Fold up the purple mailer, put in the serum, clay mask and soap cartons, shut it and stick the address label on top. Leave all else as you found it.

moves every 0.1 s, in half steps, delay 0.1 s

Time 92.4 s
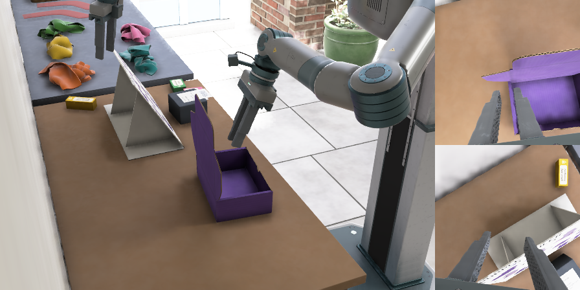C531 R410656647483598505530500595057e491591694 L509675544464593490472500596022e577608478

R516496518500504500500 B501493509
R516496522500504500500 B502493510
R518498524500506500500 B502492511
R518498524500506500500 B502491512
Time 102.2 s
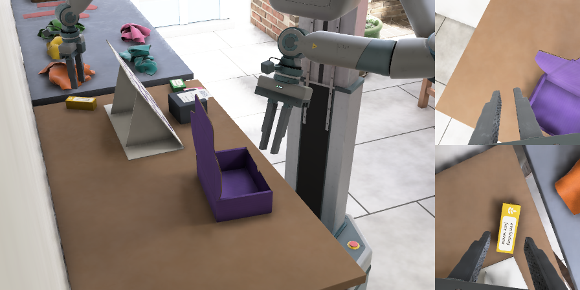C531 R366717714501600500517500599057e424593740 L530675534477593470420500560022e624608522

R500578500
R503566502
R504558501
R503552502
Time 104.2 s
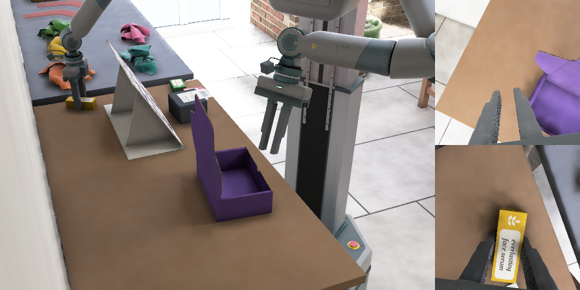C531 R365735714500600500518500598039e424607730 L530675534477593470420500560022e624608522

R503498500500500500497
hold
R502498501500500500497
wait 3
R503452500
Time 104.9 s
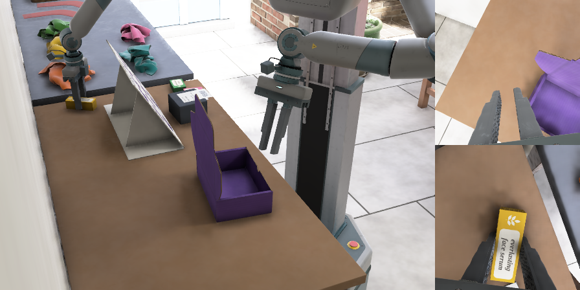C531 R365735714500600500518500598037e424608730 L530675534477593470420500560022e624608522

R503406500
R502364501
R504356501
R507354498
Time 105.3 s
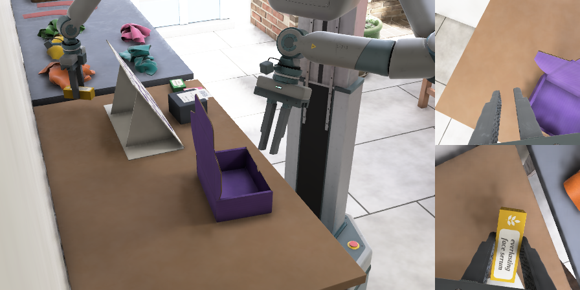C531 R365717714500600500518500598037e425593740 L530675534477593470420500560022e624608522

R509358494
R515362483
R522366474500498500500
R530368462500496500500
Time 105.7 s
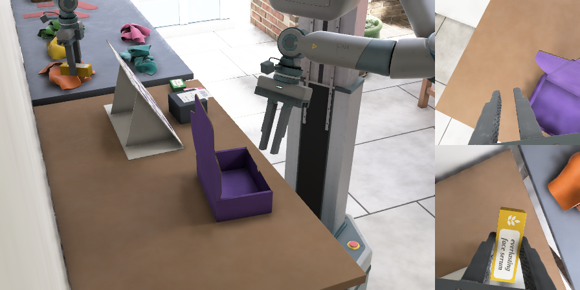C531 R367694712500600500518500598037e429580750 L530675534477593470420500560022e624608522

R536370457500494500500
R540374452498494499500
R543376448498494499500e517480527
R550384442498494499500
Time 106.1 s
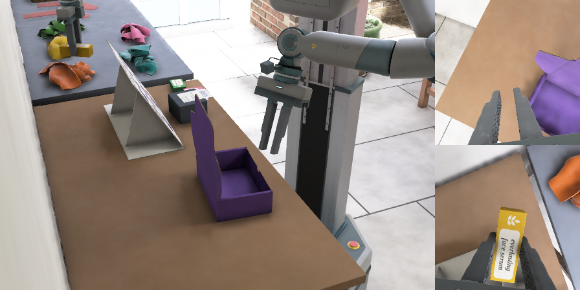C531 R372675705499600500515500599037e432574755 L530675534477593470420500560022e624608522

R558394434500494500500
R570412422501494498500
R581430413501492498500 L504498498500500500504
R589452406500492497500 L509498487
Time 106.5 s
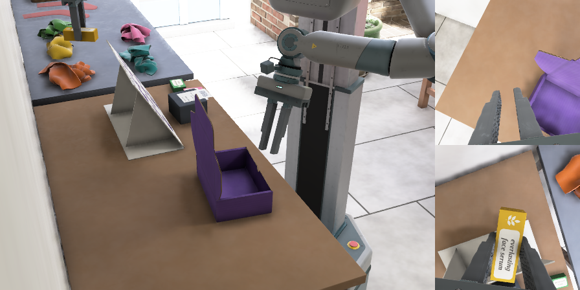C531 R384656691499600500511500599037e434572758 L530675534477593470420500560025e624608522

R594470403498492499500 L517498473500500500504
R598482401498492499500 L523498465
R599488399498492499500 L526498462500500500504
R601490400500492500500 L526498462
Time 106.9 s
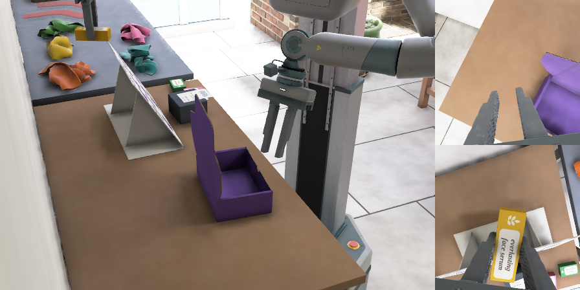C531 R397652676499600500506500600037e432573755 L533675529478593470420500560033e627607521

R599492402498492499500 L526500462500500500503
R601494403500492497500 L526500462
R601498406500492497500 L526500462499500502504
R607508412500492500500 L526498462
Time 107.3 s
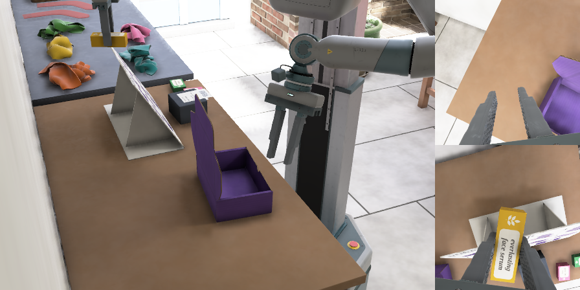C531 R414652659500600500502500600037e426579745 L536675523478593470420500560040e633606522

R613520424500492500500e465540420 L524498463
R618536438500492500500e470538423 L518498476
R618548450498492499500 L511498488
R617558462498490499500
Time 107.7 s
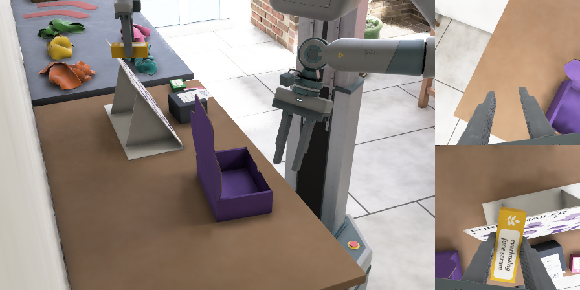C531 R435657645499600500496500600037e419587729 L540675517477593470420500560040e639604522

R618566470498490499500
R618570475501492498500
R618570475501492498500
R616568474500492500500
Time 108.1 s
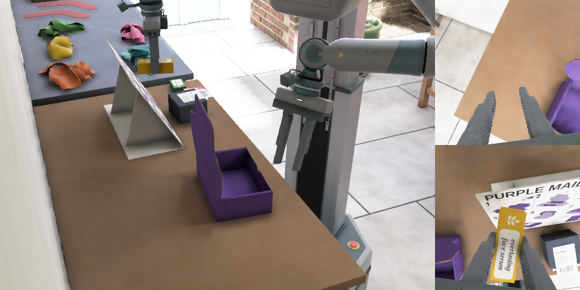C531 R455669640499600501491499600037e417598715 L540675517477593470420500560040e639604522

R619568473498492499500
R619570473498492499500
R618570475498492499500
R616570474500492500500e532594395
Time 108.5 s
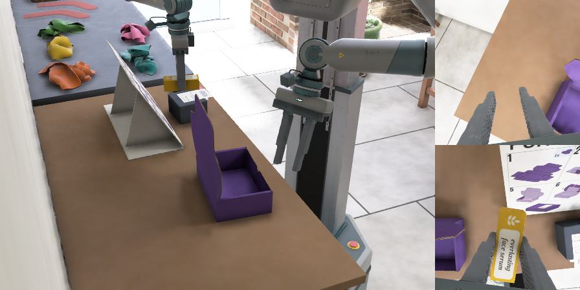C531 R472680636500600500487500599037e418609703 L540675517477593470420500560040e639604522

R614568467500492500500
R610564452500492500500
R602560436498492499500
R592552416498492499500
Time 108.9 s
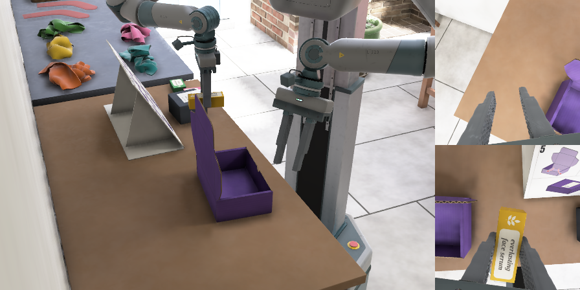C531 R491692629499600500482499598037e425626684 L540675517477593470420500560040e639604522

R578546401498494499500e559552382
R566538390500494500500
R558534381500494500500
R550530378498494499500
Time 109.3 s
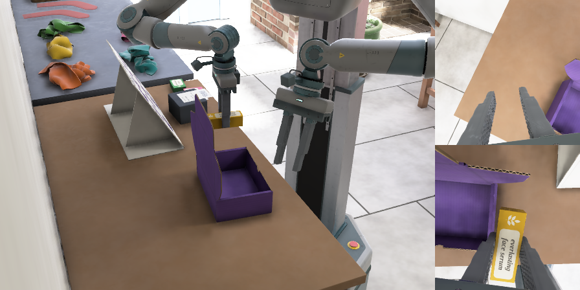C531 R504700612500600501479499598037e435637664 L540675517477593470420500560040e639604522

R547528375498494499500
R541524374e560504405
R533522370497496500500e560494405
R521518367
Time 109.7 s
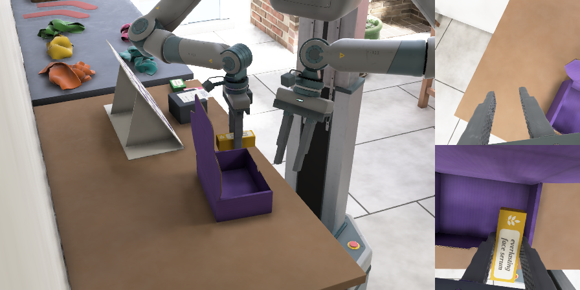C531 R513706587500600501475499597037e449639642 L540675517477593470420500560040e639604522

R509514365
R502510365
R497508372
R498506412
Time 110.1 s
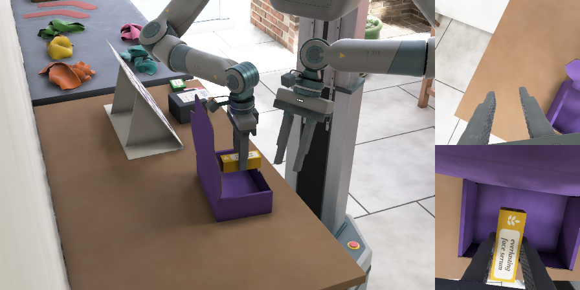C531 R515709564500600501475499597037e459637628 L540675517477593470420500560040e639604522

R496500455
hold
hold
hold
